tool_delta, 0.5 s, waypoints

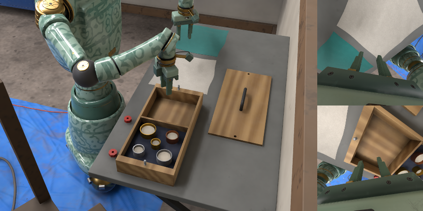R 19 834 999, 0 100 1, 39 1 -92, 40. L 107 826 1355, -1 100 0, -98 -1 -22, 40. Base. Camera 952, -1 68 73, 100 1 0

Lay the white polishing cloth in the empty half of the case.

R578419505500500435500 L507480531500500538500 B500500500
